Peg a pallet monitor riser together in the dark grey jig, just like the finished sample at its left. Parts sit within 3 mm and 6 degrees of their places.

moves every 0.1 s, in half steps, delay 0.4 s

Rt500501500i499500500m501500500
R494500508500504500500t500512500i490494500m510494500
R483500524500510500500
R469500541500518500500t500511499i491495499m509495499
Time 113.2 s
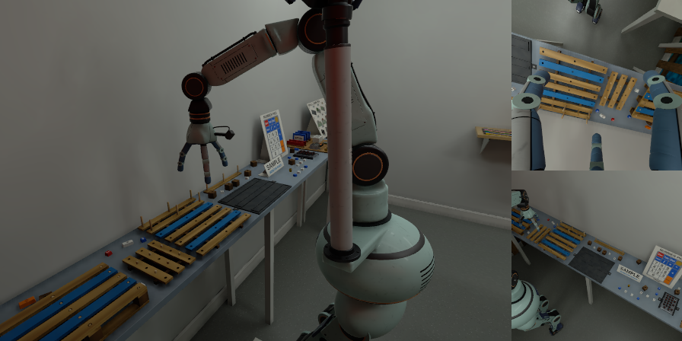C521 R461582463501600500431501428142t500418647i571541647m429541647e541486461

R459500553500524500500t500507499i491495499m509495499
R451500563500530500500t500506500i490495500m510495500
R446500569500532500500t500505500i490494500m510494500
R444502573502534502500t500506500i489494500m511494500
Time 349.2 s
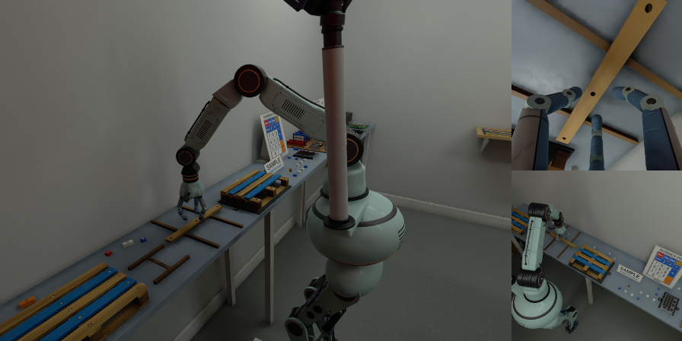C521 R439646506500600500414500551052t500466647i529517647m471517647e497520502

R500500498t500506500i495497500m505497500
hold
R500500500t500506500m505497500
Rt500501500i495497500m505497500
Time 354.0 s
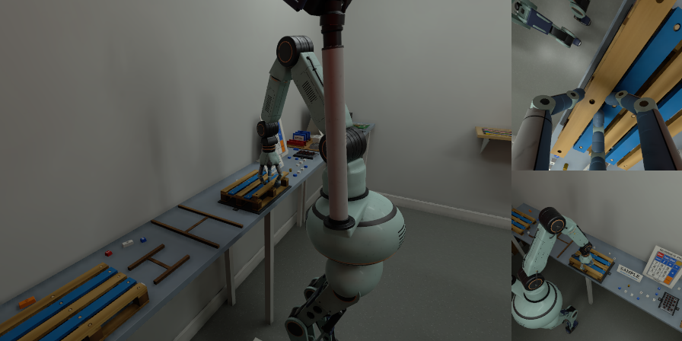C521 R516638562506600494415508552031t500472647i517513644m484513644e536497532

R500504500
hold
hold
hold
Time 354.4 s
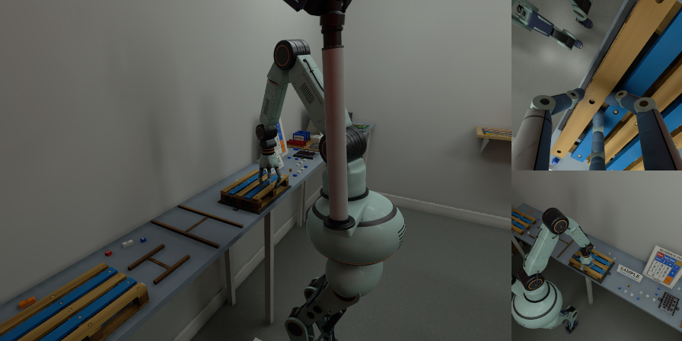C521 R516641562507599493415510552030t500472647i517513644m484512644e534500535

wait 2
Rt500511496i496495498m503495498
Rt500508497i499496499m501497500
Rt500502498i505500501m494500501
Rt500498499i510503502m489503502
Rt500497500i511503503m488504503
Rt500498500i512504503m487504504
Ri512504503m487505504
Ri511505502m487505503
Ri510505502m487505503
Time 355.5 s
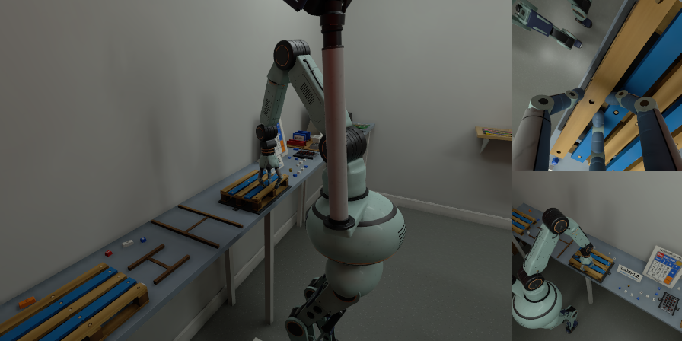C521 R516641562507600493415509552033t500470647i518513644m483513644e534500535

Ri509505502m487506503
Ri508505502m488506503
R498502502i507505502m488506503
R498500502t500495500i511508502m483509503
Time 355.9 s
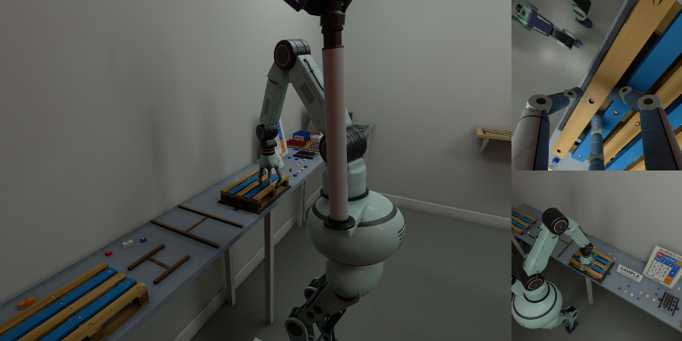C521 R516641562507600493415509552042t500468647i526514646m477513645e534500535

R500486502t500489500i518513501m476514501
R500466502i518514500m476515500
R502442502i514512499m482513498
R506422498i502503499m496505499
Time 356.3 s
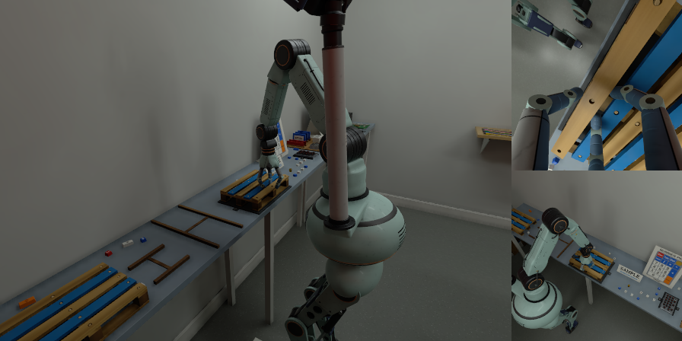C521 R516641562507600493415509552046t500468647i528514646m474514646e534500535

R510410492i493496500m509496500
R512404492i491494500m513493500
R518418488i493495500
R524434487m506497500
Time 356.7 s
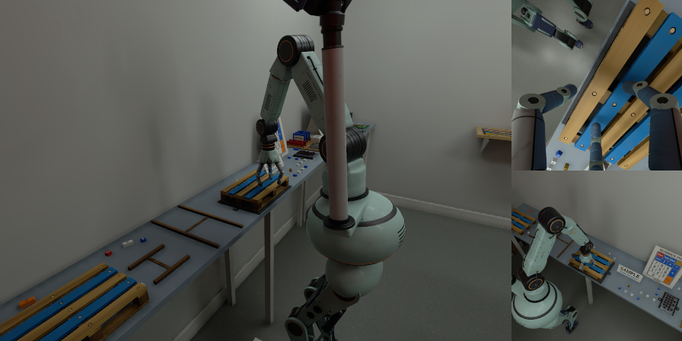C521 R516633562507600493415510552085t500458647i546527647m451527647e538495530

R526464485
R526486483i499499500
R518498488
hold
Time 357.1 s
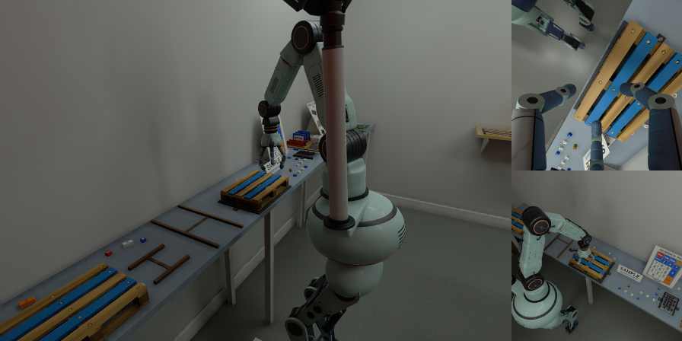C521 R519614560507600493415509552074t500457647i539523647m460523647e549486517

hold
hold
hold
hold
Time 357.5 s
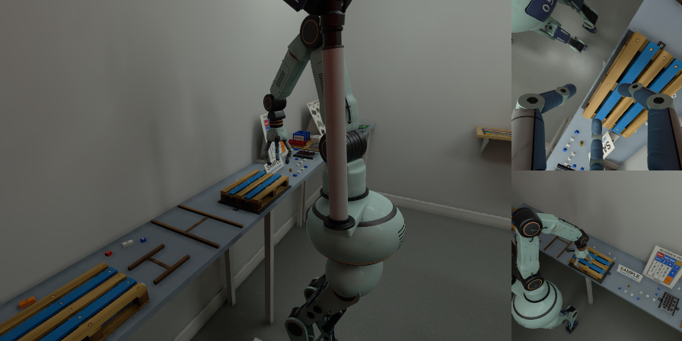C521 R524609557507600493415509552071t500457647i538522647m463522647e554483511

hold
hold
hold
hold
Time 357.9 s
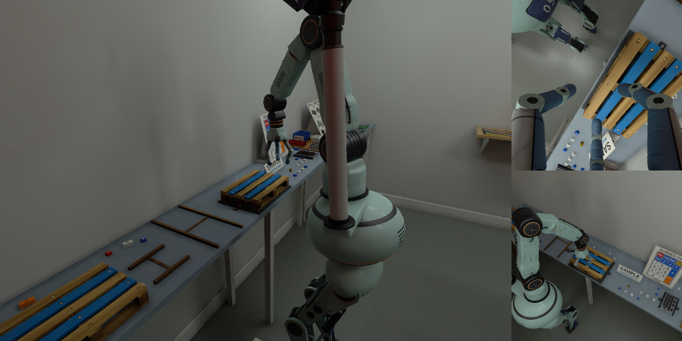C521 R525609557507599493415510552070t500457647i538522647m463522647e554483512

hold
hold
hold
hold
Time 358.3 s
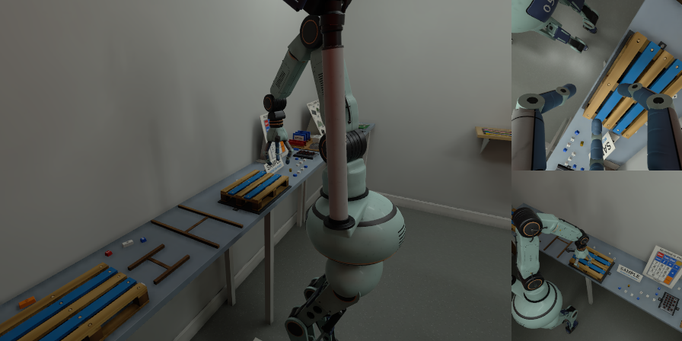C521 R525609557507599493415510552070t500457647i538522647m463522647e554483512

hold
hold
hold
hold
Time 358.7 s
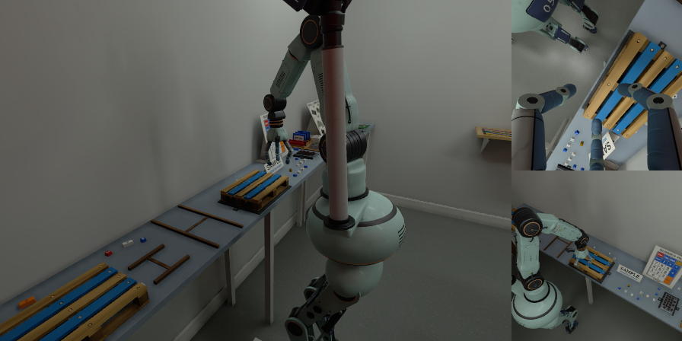C521 R525609557507599493415510552070t500457647i538522647m463522647e554483512

done
